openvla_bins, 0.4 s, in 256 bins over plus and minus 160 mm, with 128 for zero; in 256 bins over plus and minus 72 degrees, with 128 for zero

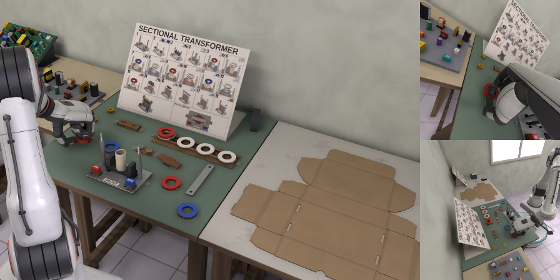R -412 6 1474, 2 77 64, 71 -46 53, 0, tips 25 52 154, 26 80 157, 9 61 93, -14 58 83, -30 58 75. Base. Camera 899, 5 -81 -58

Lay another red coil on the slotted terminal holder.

148 112 139 127 149 143 0 128 128 128 128 128 129 128 129 126 128 129 127 128 128 127 128 128 128
